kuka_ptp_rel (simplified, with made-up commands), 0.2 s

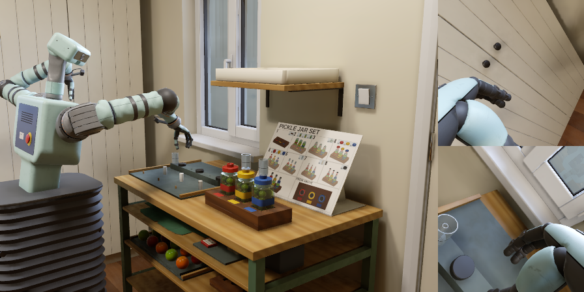R joints 108 33 -93 78 -132 73 -125, 631 -10 133, -1 -2 -100, 100 3 -1, 44, tips 13 11 104, 20 68 105, 5 68 105. L joints 125 127 -77 131 -161 155 -160, 305 469 346, 0 -1 -100, -41 -91 1, 81, tips 13 10 103, 18 -89 104, 3 -90 105. Torso joints 199. Base. Camera -505 -1668 525, 62 76 -19, 77 -63 -1

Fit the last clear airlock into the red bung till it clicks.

R: PTP_REL {A1 -0.67, A2 -9.23, A3 0.89, A4 -11.54, A5 2.39, A6 -2.63, A7 -4.24}
R: GRIP(44.3)
L: PTP_REL {A1 -0.11, A2 -0.05, A3 0.21, A4 0.08, A5 -0.07, A6 0.21, A7 -0.06}
